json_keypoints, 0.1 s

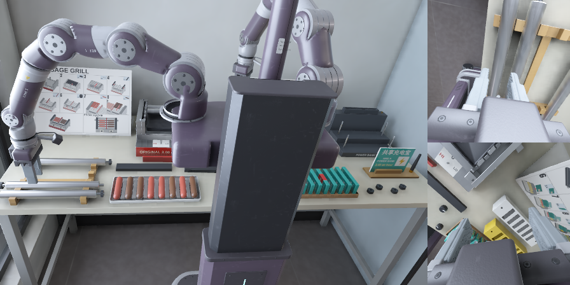R 474 -74 1100, 1 0 -100, 87 -50 1, 94. L 115 651 927, 0 -1 -100, 100 0 0, 33. Base. Camera -726 242 1610, 83 -16 -53, -12 -99 10
{"right": {"points": [473.3, -74.1, 1219.9, 424.9, -45.9, 1099.5, 523.7, -102.7, 1100.4]}, "left": {"points": [115.3, 651.9, 1046.8, 142.1, 651.4, 926.9, 88.9, 651.1, 926.8]}, "base": [0.0, 0.0, 0.000]}

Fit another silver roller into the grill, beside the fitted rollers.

{"right": {"points": [473.6, -74.8, 1219.7, 425.2, -46.5, 1099.3, 524.0, -103.4, 1100.2]}, "left": {"points": [114.6, 652.2, 1046.4, 140.6, 652.1, 926.3, 87.4, 651.8, 926.5]}, "base": [0.1, -0.1, 0.000]}
